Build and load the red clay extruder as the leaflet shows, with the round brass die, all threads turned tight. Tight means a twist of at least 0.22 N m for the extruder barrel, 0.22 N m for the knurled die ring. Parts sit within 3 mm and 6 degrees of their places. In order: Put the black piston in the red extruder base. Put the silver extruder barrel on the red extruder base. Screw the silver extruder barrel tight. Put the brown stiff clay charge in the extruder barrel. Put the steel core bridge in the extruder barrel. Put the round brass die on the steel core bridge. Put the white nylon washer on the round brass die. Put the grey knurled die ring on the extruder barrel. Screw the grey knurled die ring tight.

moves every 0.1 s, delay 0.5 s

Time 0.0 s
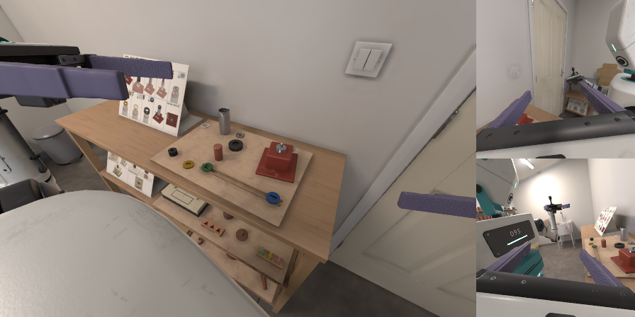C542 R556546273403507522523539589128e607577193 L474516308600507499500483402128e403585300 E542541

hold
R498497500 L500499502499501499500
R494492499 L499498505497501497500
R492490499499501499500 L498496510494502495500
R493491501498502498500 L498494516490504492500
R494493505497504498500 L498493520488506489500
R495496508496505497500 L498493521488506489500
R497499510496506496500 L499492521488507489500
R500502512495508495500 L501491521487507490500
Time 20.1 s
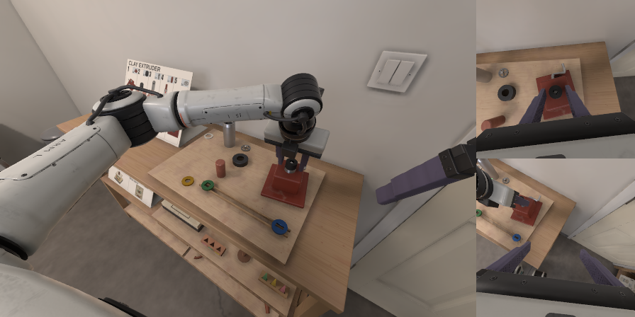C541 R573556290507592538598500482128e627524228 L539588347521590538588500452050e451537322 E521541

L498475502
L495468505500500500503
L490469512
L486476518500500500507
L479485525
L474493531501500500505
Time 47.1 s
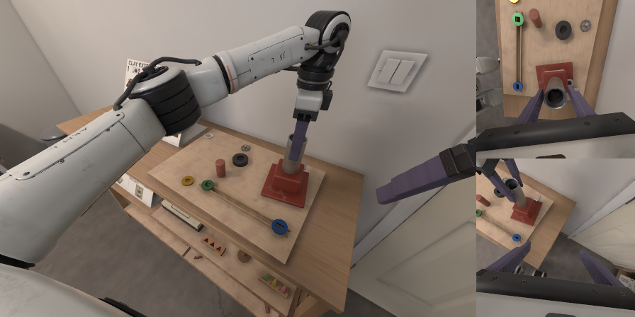C541 R573556290507592538598500482128e627524228 L539575346500600500524500597062e473526315 E521541

L500500500500500500460
L500500500500500500460
hold
hold
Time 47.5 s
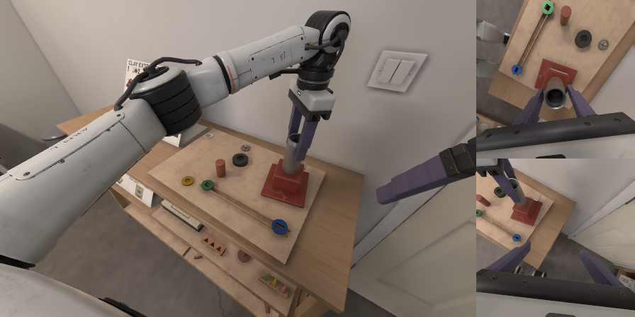C541 R573556290507592538598500482128e627524228 L539575346500600500491500600062e473526315 E521541

L499500500500500500460
L499500500500504500490
L500500500500521500490
L500500500501539500490
L500500500501549500500
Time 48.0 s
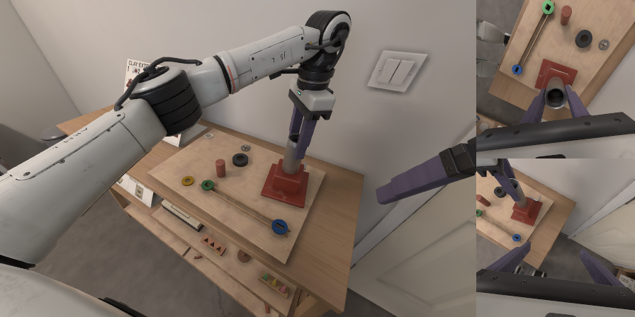C541 R573556290507592538598500482128e627524228 L539575346500600500491500600048e473526315 E521541

L500500501501552500500
L500500501501553500500
L500500501501554500500
L500500501501554500500
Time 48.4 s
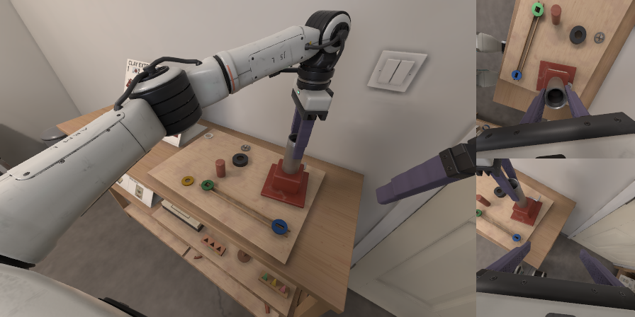C541 R573556290507592538598500482128e627524228 L539575346500600500513500599048e473526315 E521541

L500500501501554500500
L500500501501554500500
L500500501501554500500
L500500501501554500500
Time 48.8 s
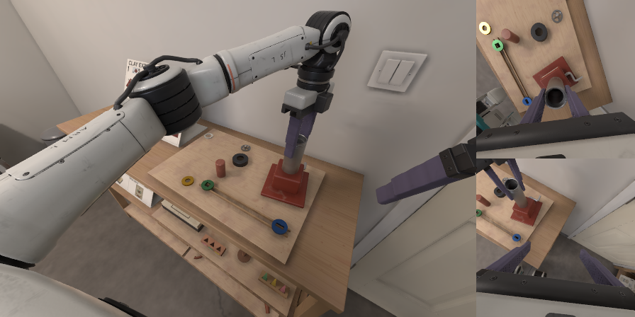C541 R573556290507592538598500482128e627524228 L539575346500600499580500559048e473526315 E521541

L500500501500554500500
L500500501500554499500
L500500501500554499500
L500500501500554499500
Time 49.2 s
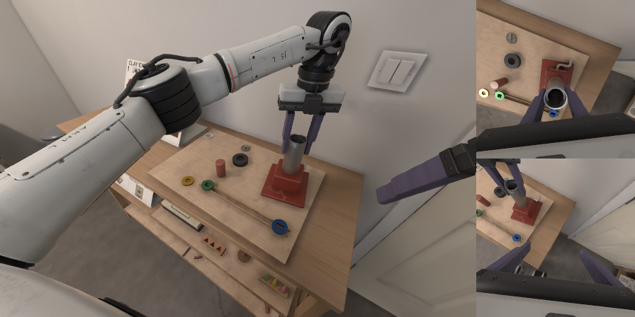C541 R573556290507592538598500482128e627524228 L539575346500600499600500491048e473525315 E521541

L500500500500553499500
L500500500500553500500
L500500500500554500500
L500500500500554500500
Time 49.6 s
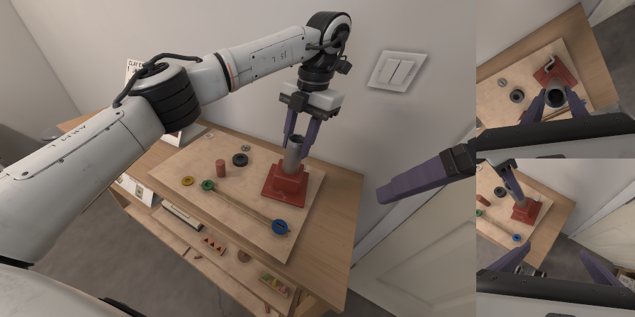C541 R573556290507592538598500482128e627524228 L539575346499600500560500420048e473525315 E521541

L500500500500554500500
L500500500500554500500
L500500500500554500500
L500500500500554500500
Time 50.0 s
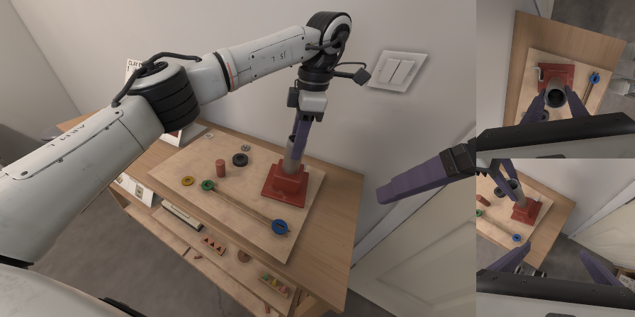C541 R573556290507592538598500482128e627524228 L539576346500600500472500404048e473525315 E521541

L500500500500554500500
L500500500500554500500
L500500500500553500500
L500500500500551500500
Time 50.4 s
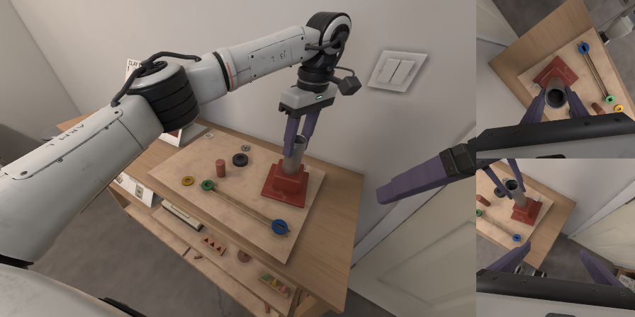C541 R573556290507592538598500482128e627524228 L539576346500600500410500456048e473525315 E521541

L500500500500546500500
L500500500500528500500
hold
hold
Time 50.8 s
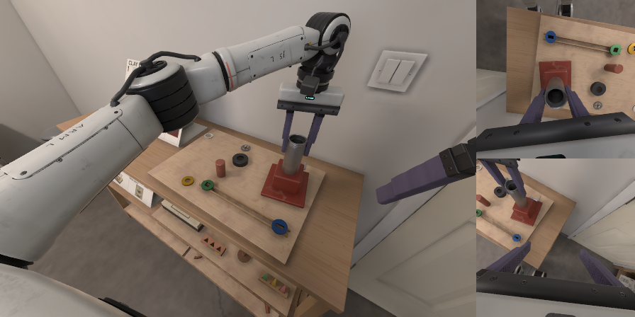C541 R573556290507592538598500482128e627524228 L539576346500600500407500537048e472525315 E521541

hold
L500500500500500500514
hold
hold
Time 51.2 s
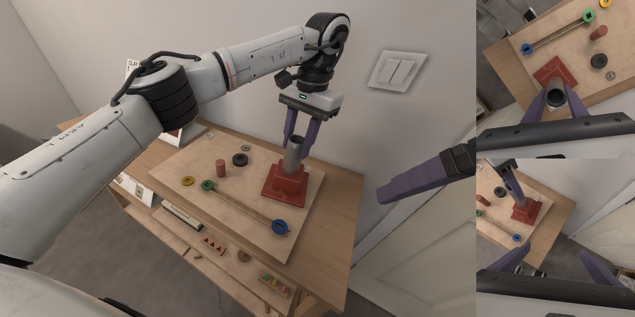C541 R573556290507592538598500482128e627524228 L539576346500600500439500579048e472525315 E521541

hold
L500500500500490500500
L500500500500472500500
L500500500500457500500
L500500500500450500500
L500500500500447500500
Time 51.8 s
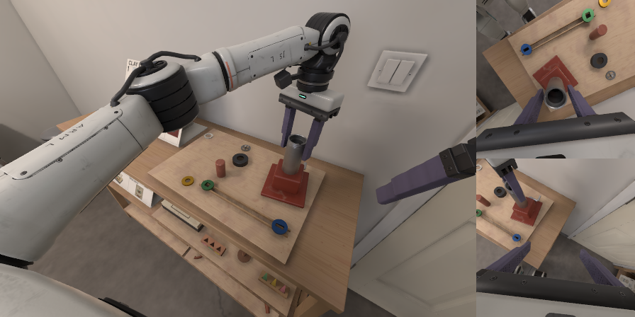C541 R573556290507592538598500482128e627524228 L539576346500600500439500580062e473525315 E521541

L500500500500446500500
L500500500500446500500
L500500500500446500500e501504500
L500500500500446500500
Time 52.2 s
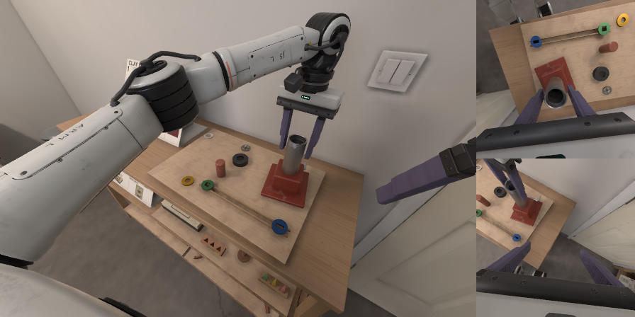C541 R573556290507592538598500482128e627524228 L539576346500600500414500551062e473525315 E521541

L500500500500447499500
L500500500500447499500
L500500500500446500500
L500500500500446500500
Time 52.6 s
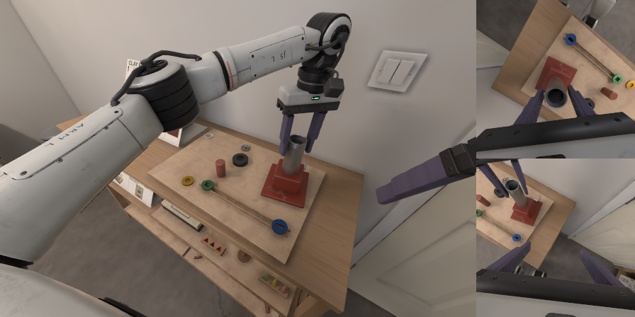C541 R573556290507592538598500482128e627524228 L539576346500600500404500471062e473524315 E521541

L500500500500446500500
L500500500500446499500
L500500500500447499500
L500500500500447500500
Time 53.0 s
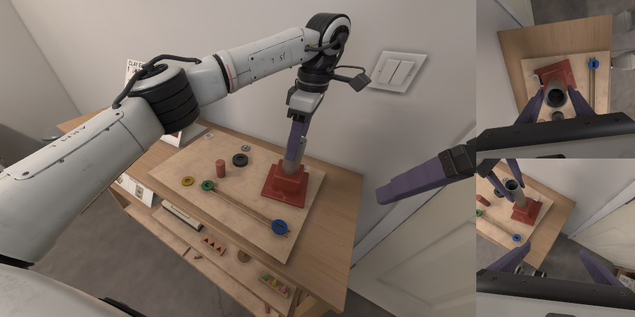C541 R573556290507592538598500482128e627524228 L539576346500600500456500410062e473526315 E521541

L500500500500446500500
L500500500500446500500
L500500500500446500500
L500500500500446500500
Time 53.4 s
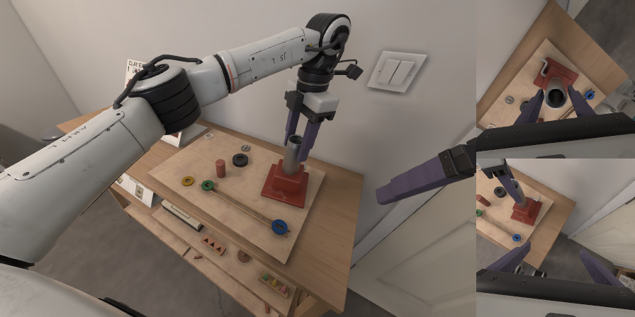C541 R573556290507592538598500482128e627524228 L539576346500600500538500407062e473526315 E521541

L500500500500446500500
L500500500500446500500
L500500500500447500500
L500500500500449500500
